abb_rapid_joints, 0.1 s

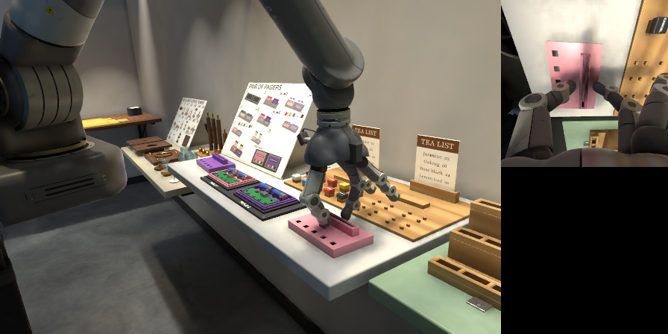R joints 69 40 40 112 -51 46 -5, 471 -302 35, 3 0 -100, 97 -23 3, 30, tips 0 -27 176, 30 123 159, 0 25 178, -30 125 157. Torso joints 783. Base. Camera -45 -681 327, 61 74 -29, 76 -65 -7
MoveAbsJ [68.9,40.4,39.5,111.8,-50.5,46.3,-4.7], vmax, fine, tool0;
g_MoveTo 29.7;
Set_thumb [0.0,-27.5,175.9];
Set_index [30.3,122.7,158.8];
Set_middle [0.0,25.5,177.9];
Set_ring [-30.3,124.8,156.7];
Set_torso [783.0];
Set_base [0.0,0.0,0.0];

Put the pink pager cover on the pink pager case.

MoveAbsJ [68.8,40.5,39.4,111.9,-50.5,46.2,-4.6], vmax, fine, tool0;
g_MoveTo 26.3;
Set_thumb [0.0,-23.5,175.9];
Set_index [30.3,124.8,157.2];
Set_middle [0.0,22.5,177.9];
Set_ring [-30.3,125.4,156.0];
Set_base [0.2,0.0,0.0];
